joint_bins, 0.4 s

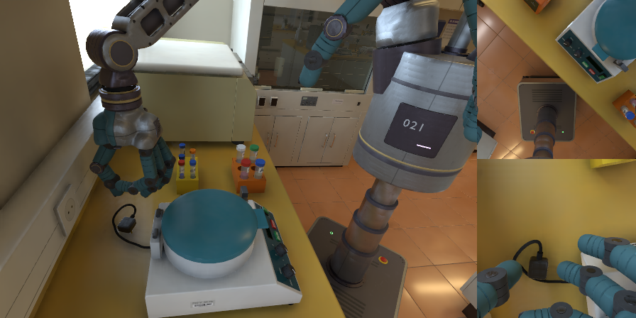R joints 39 69 23 55 -44 57 -133, 779 -550 127, -1 6 -100, -58 81 6, 44, tips 0 -60 232, 37 39 234, 0 13 235, -37 -29 185. L joints -33 40 -8 94 -15 56 126, 648 -84 494, 0 0 -100, 0 -100 0, 202, tips 0 120 232, 37 -117 234, 0 -117 234, -37 -117 234. Torso joints 393. Camera 1093 -40 596, -71 -46 -53, -59 80 9

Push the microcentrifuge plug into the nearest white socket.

122 138 129 108 130 143 115 55 128 128 128 128 128 128 128 128 128 128 128 128 128 128 128 128 128 128 128 255 128 128 128 128 128 128 128 128 128 128 128 128 128
